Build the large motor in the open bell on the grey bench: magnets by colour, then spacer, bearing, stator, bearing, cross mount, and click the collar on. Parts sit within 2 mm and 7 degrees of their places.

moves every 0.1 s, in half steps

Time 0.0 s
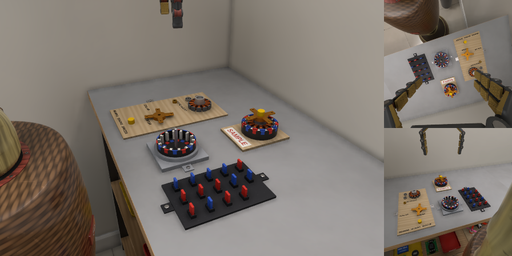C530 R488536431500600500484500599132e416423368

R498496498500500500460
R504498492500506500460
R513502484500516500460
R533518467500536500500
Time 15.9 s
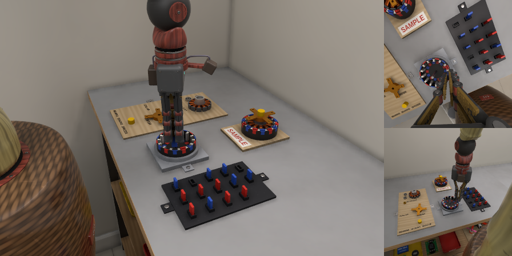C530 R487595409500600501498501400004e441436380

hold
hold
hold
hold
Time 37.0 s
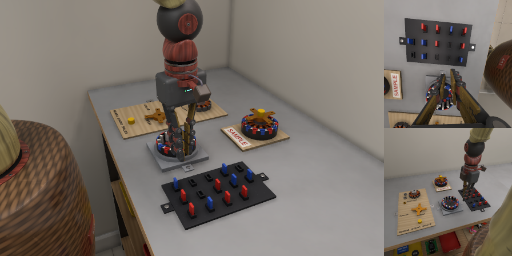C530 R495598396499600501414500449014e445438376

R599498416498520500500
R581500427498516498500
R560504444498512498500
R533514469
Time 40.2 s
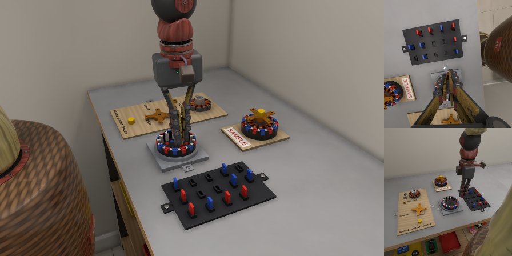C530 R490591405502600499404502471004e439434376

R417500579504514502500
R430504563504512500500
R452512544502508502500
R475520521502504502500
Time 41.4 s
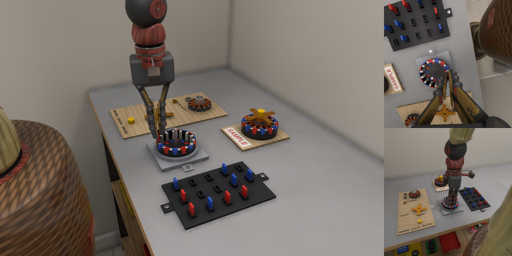C530 R477596417502600500402502479004e435436383

hold
hold
R498500498
R498504498500500498500
R498508498
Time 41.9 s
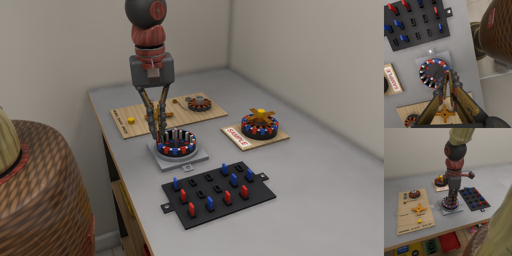C530 R477597417502600500402502479004e436436384

R498510498
R498508498
hold
hold
R500498498
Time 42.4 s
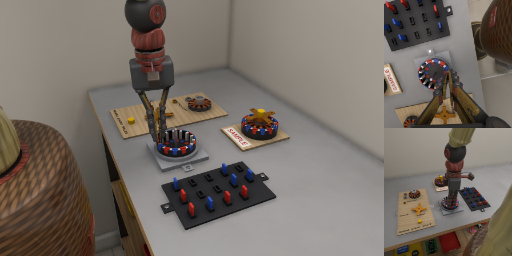C530 R477598417503600500402503479004e437437385

hold
R500504498
R500510498
R498514498
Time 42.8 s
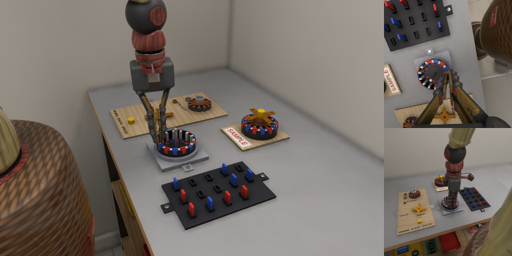C530 R477600417502600500402502479004e437438385

R498512498500500500510
R500508498500500500508
hold
hold
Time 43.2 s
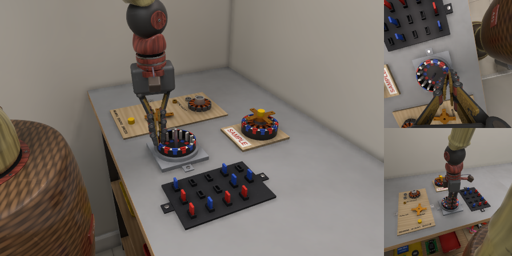C530 R477601417502600500402502479004e439439386

hold
hold
hold
hold
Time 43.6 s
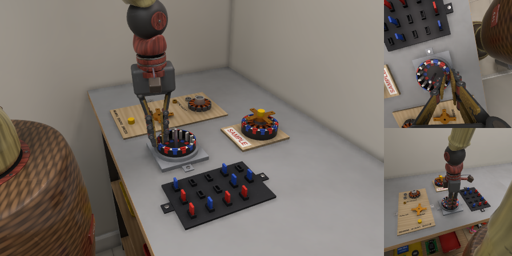C530 R477602417502600500402502479014e439439387

R496494498
R496484498
R496474496
R492476496500500502500
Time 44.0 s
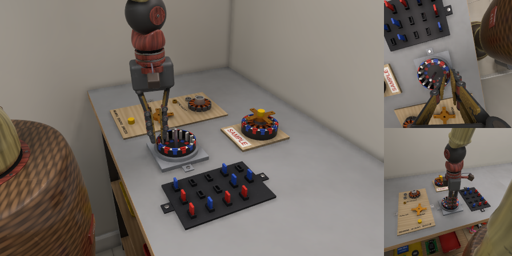C530 R477598417502600500402502479014e437437385

R486488495500500504500
R486504495500500504500
R490514496
R494520496
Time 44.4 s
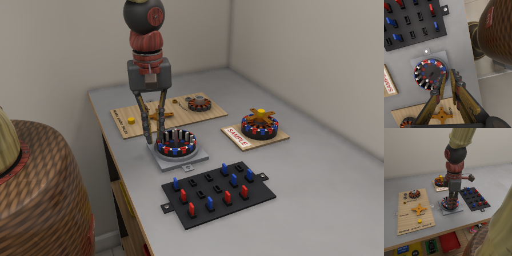C530 R475600417500600500402500479014e437437385

R494522496
R494518496
hold
hold
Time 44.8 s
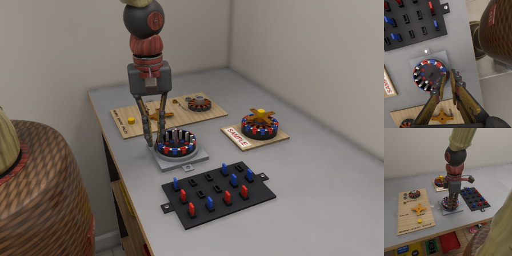C530 R475601417501600500402501479014e438438386

hold
R494492494
R498480490
R509476472500496502500
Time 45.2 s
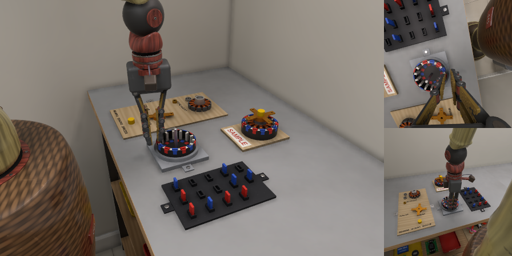C530 R475599416500600500402500478014e437437385

R522482445500490502500
R535492417500486500500
R544496400500482500500
R546498392500480500500
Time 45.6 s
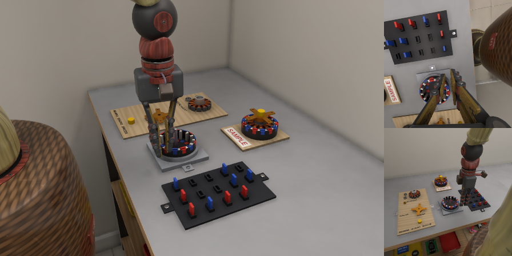C530 R482598399499600501405500468014e439436377

R544498396498480498500
R533502417498484498500
R522508443498490498500
R509518472
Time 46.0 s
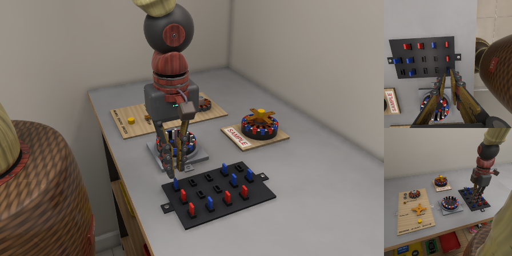C530 R489599385499600502409500459014e443436370

R504522490
R500514498
hold
hold
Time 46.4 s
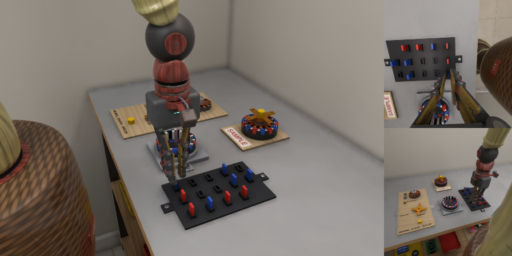C530 R489602384500600500409500459014e446438370

hold
R498510498
R500520498
R500518498
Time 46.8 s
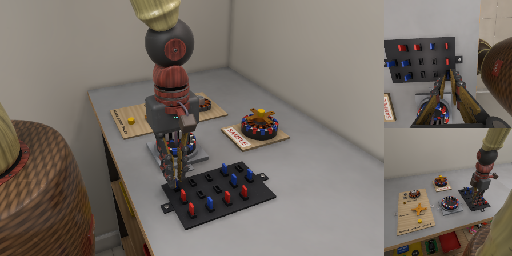C530 R489605384500600500409500459014e448440371

R500506498500498500486
hold
hold
hold
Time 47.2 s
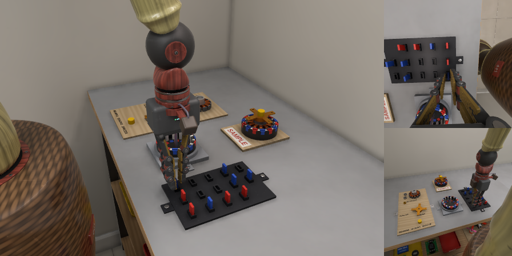C530 R489606384500600500409500458014e449440371

hold
hold
hold
hold
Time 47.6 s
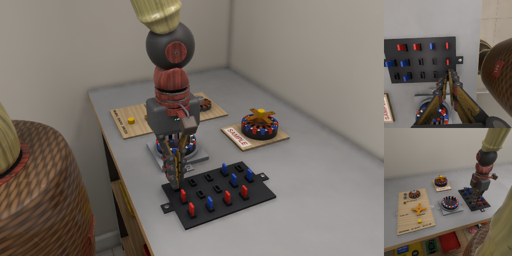C530 R489606384500600500409500458004e449440371

hold
hold
R498494498
R498482498
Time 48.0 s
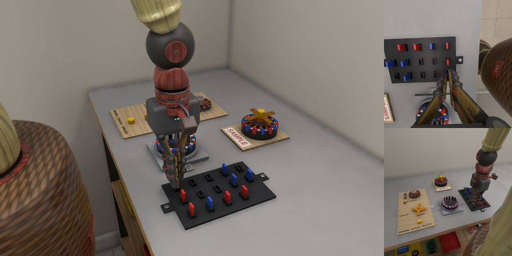C530 R489605384500600500409500458004e449440371

R496464504500504500500
R489440526500516500500
R480426555500528498500
R471438587500542498500
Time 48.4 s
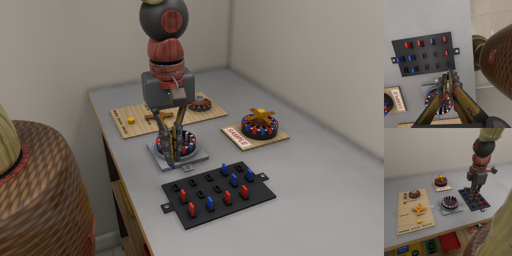C530 R487594391502600500404501471004e439434371

R464464609502554500500
R462486619502560500500
R464496617502558500500
R467504595504548500500
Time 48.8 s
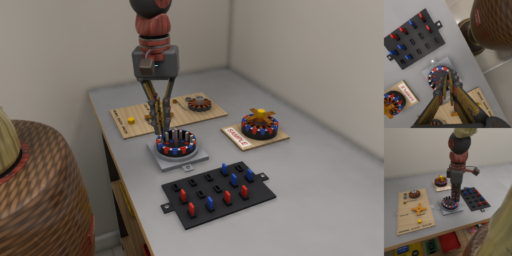C530 R480591415503600498401503511004e433433379

R474510569504536502500
R485520535504520502500
R494526510
R498520498
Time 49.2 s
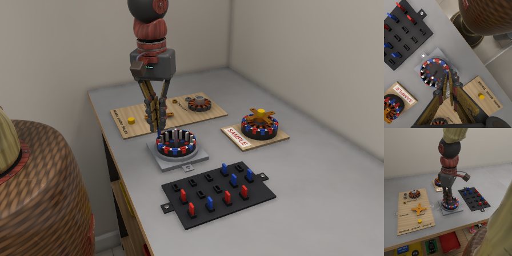C530 R477595422501600499403502523004e435436385

hold
hold
hold
hold
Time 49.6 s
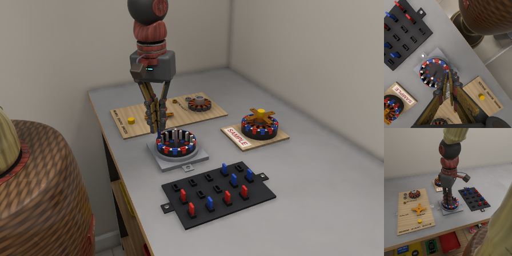C530 R477596422502600500403502523004e435437386

hold
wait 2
R498500498500500498500
R498504500
R498508498500500498500
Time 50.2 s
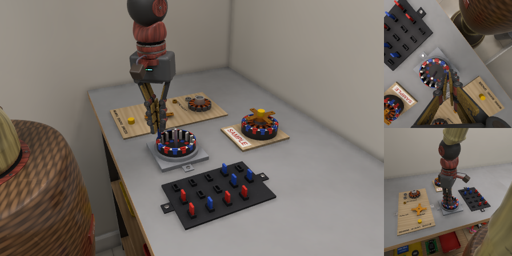C530 R477597422502600499403502523004e436437386

R498510498
R498506498
R498502498
hold
hold
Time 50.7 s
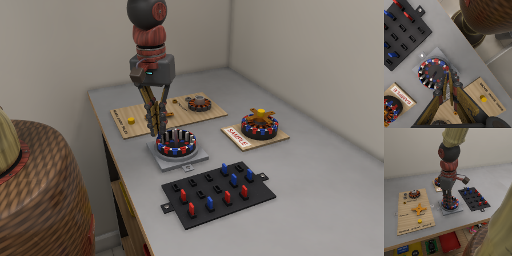C530 R477598422503600499403503523004e437438387

R498506498
R498512498
R500514498
R500510498500500500510
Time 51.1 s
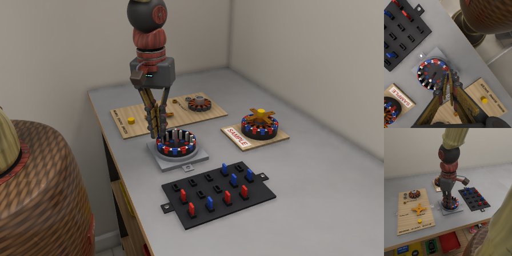C530 R477600422503600499403503523004e438439389

R498506498500502500508
hold
hold
hold
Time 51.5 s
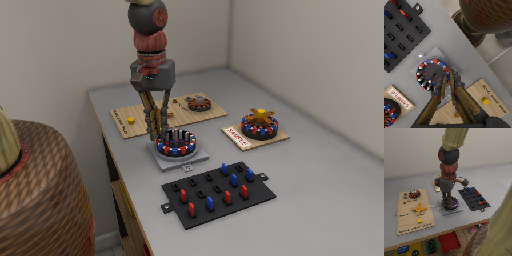C530 R477601422502600499403503524010e439440389

hold
R498494496
R498486496
R496476498
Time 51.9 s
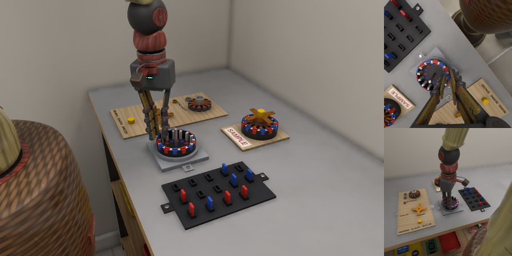C530 R477601422503600499403503524014e438439389

R490478500502500502500
R486486503502498504500
R488502500502500504500
R492512500
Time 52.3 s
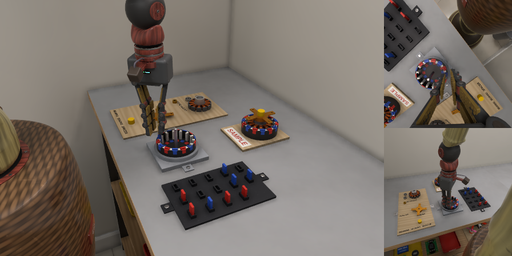C530 R475598423501600500403501523014e436438387

R494520498500500502500
R494522498
R496518496
hold
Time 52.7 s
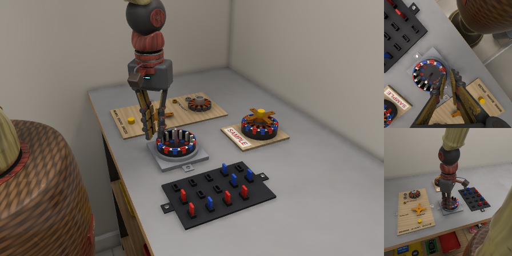C530 R475601423500600500403500523014e438439389

hold
hold
R494492496
R496478492500498502500
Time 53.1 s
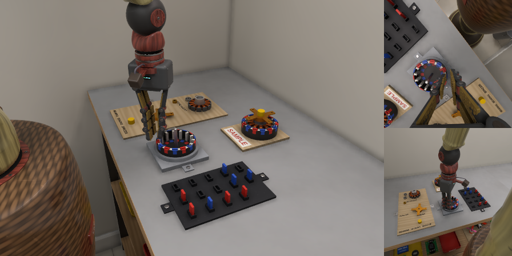C530 R475601422500600500403500523014e438439389

R509476470502488500500
R522482439502476500500
R533492407500466500500
R542496390500460500500
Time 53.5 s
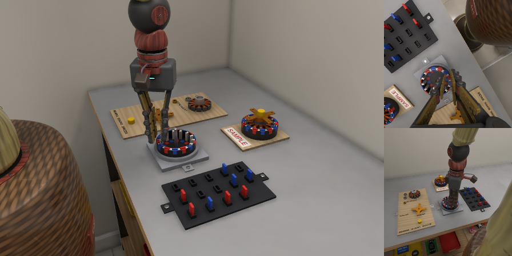C530 R477598415500600501401500512014e438437382

R546498384498456500500
R544498382498454498500
R544498382498454498500
R540498386498456498500
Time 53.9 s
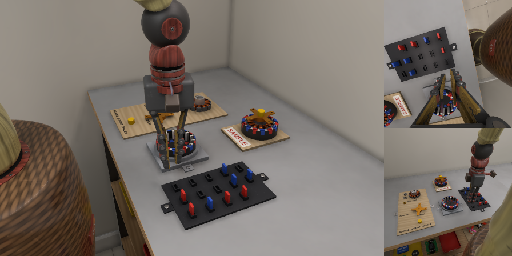C530 R487598391499600501402500481014e442436371

R533502409496464498500
R524506435496474498500
R513516466496486498500
R503522486
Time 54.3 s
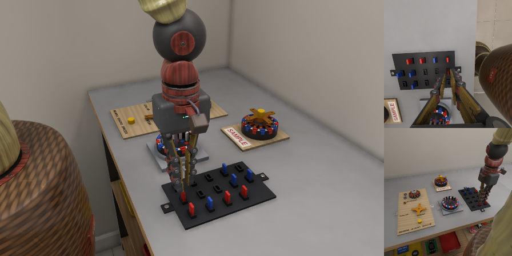C530 R494600374500600501409500459014e446438365

R498518498
hold
hold
hold
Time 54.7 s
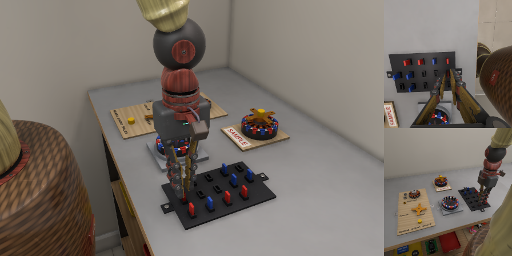C530 R493603374500600500409500459014e448439366

R500506498
R500516498
R500516498
R500508498502500500486
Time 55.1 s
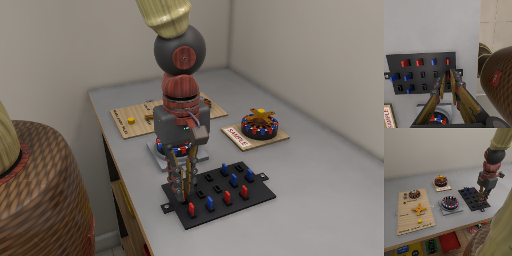C530 R494605374500600500409500459014e451441366

hold
R496498496
hold
hold
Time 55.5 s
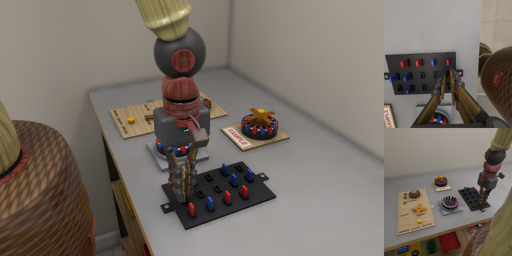C530 R494606374500600500409500459008e451441366

hold
hold
hold
hold
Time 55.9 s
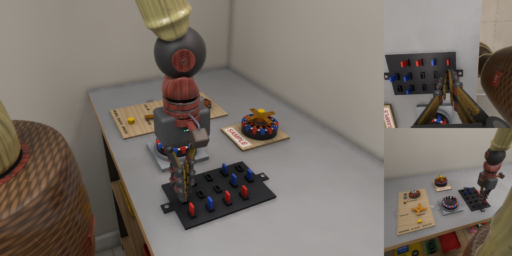C530 R494606374500600500409500459004e451441366

hold
R498494498
R498480498
R496462504500504500500
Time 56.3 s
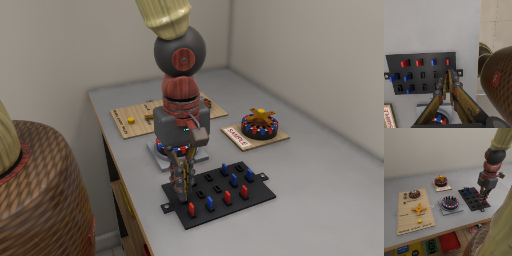C530 R494605374500600500409500459004e450440366

R491440528500518500500
R482426557500536500500
R473440589500554500500
R468464613500568500500
